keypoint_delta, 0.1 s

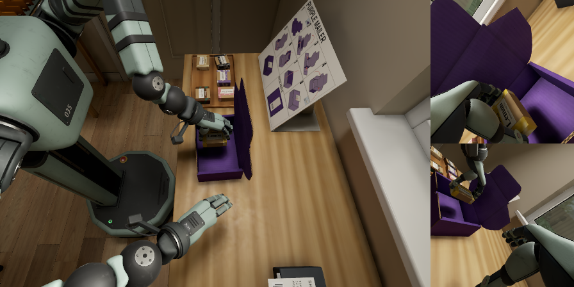R -18 529 97, 25 95 21, 72 -32 62, 81, tips 12 -10 103, 18 90 104, 3 90 105, -11 90 102. L -4 579 337, 3 100 1, -100 3 -8, 72, tips 13 3 105, 18 -83 106, 3 -82 105, -11 -83 102. Base. Camera 1476, 0 88 48, 100 0 0

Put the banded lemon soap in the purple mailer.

R500500500t500500500i500500500m500500500r500500500 L502508500516500502486501500t498485501i500506501m501506501r500503500 B500500500
